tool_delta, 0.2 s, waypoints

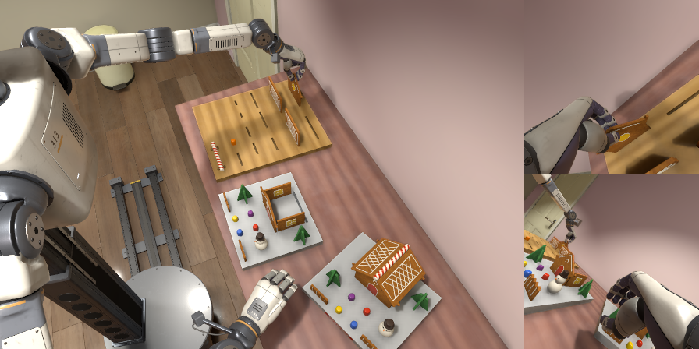R -33 959 360, 38 74 56, 43 -67 60, 30, tips 15 24 124, 21 69 126, 4 69 125, -12 70 122, -27 72 109. L 44 962 1113, 0 100 0, -96 0 -27, 1, tips 15 -40 125, 21 -57 125, 4 -56 125, -10 -40 66, -21 -39 59. Base. Camera 1070, -6 81 59, 100 7 0

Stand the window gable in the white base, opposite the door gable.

R500500500500500500501t500499500i500499500r500501500l500500500 L500500496500500500499t499493497i500506498m501505497r500500499l500500500 B500500500
